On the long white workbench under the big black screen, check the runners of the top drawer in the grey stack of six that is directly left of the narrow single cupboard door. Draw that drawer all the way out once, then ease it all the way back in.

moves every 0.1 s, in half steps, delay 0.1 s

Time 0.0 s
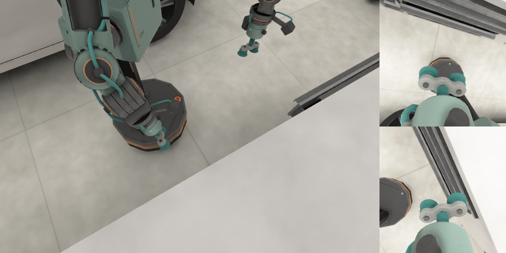C568 R484637295535592484530473408040e455534356 L551631368495598481414486452040e531561448

hold
R501508496502502498500e510504488 L503508496496500497500
R504522490507506493500e526512466 L506518489489500494500
R507540485510508488500e541520440 L511534482482498489500
R508554479513512484500e541528416 L517548474474498483500
R504564476514516480500e522530396 L517560473471498483500
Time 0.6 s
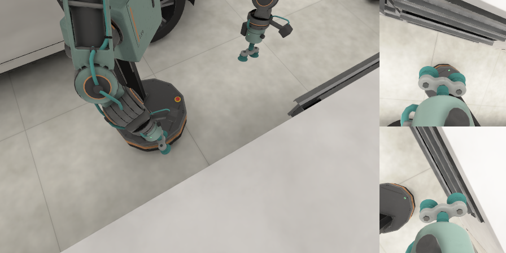C568 R485643292540591487524476406040e460536349 L553636366502596472413487452040e534564450

R502568478512516478500e498532382 L515566472469498482500
R497568481508516475500 L510568475469498480500
R493566484506518475500 L510568477469498480500
R492564488504520474500 L509572481471498483500
R490562490502520476500 L511572484472498485500
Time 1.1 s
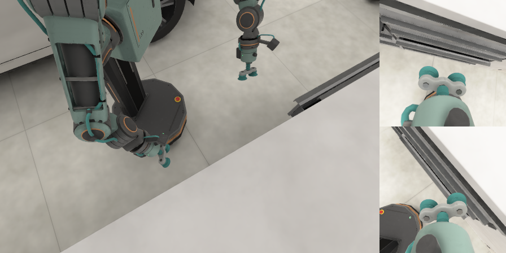C568 R485661287556582488505483402040e460545318 L556654359517583447412489454040e544576456

R489560492498518475500 L509572483474500485500
R487558494496518475500 L509570483474500483500
R485556493497520473500 L509568483474498483500
R483554493495522473500 L507568485474498483500
R483550495492522474500 L509566483474498485500
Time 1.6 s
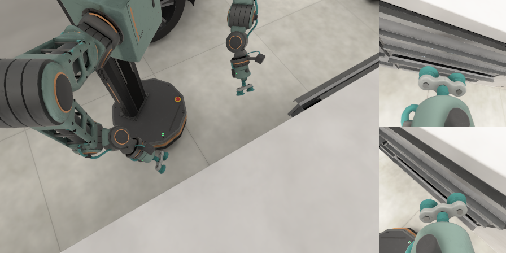C568 R481677284571566476483482403040e442567287 L559673354529566430411492456040e552594456

R483548495492522474500 L509564481474498485500
R483544493490524474500 L511562482474498483500
R483544493488524474500 L512558480474496483500
R483542491488524474500 L514554476474496483500
R486538489488526474500 L517552473473496481500
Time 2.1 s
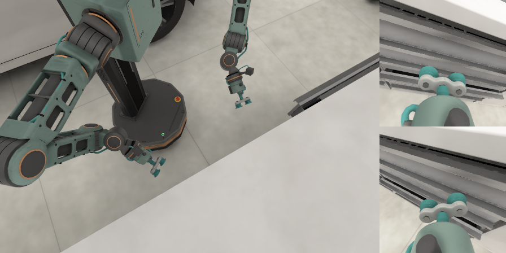C568 R476690283576546455459481411040e411607272 L561689349538544419411494455040e555616455

R486536487488528474500 L520548469471494479500
R488532486488528474500e426644552 L520544465469494478500
R489528480488528476500e428628565 L521536463469494478500
R488526474488528476500e436616574 L521528463471494481500
R495522473488528474500e449612581 L516520466476496484500
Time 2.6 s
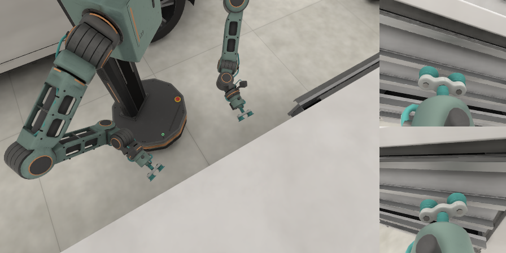C568 R473699278570523433434485426040e390645282 L566701340548514413413499451040e549640444

R497518469490528474500e463606585 L513514474482496487500
R502514466492528476500e478594579 L509506483487498492500
R504510464494526479500e494582570
R505506470495520481500e505562556
R504502476496514487500e507542540
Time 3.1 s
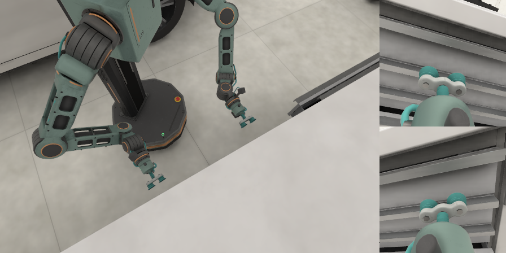C568 R473703269555504416416497445040e382672302 L569703335550500413413500450040e542653437

R502500486497508493500e506524523
hold
R500500500500500498500
hold
hold
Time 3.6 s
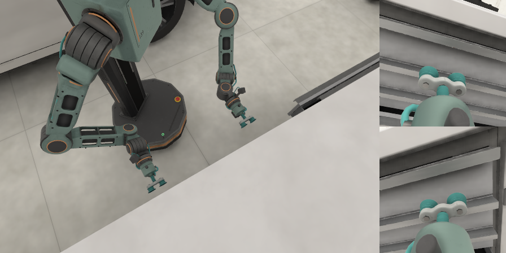C568 R474703267550500414414500450040e383678308 L569703335550500413413500450040e541653437

R502500498
R508500487e501506504
R515498474e503510509
R518498467e508506499
R520500465500500500460
R520500465
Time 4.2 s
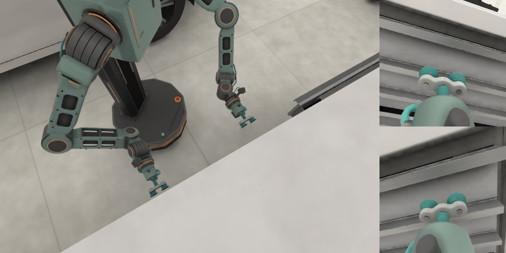C568 R476703262550500414414500450040e384679309 L569703335550500413413500450040e542653437

R520500465
R520498467
R518498469
R515500474
R511500482
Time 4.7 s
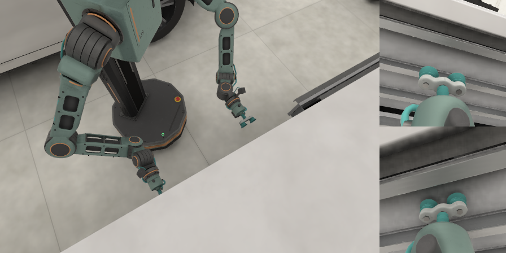C568 R482703253550500414414500450000e389678304 L569703335550500413413500450040e542653437

R508500487
hold
R506500487
L500502498
L500502498
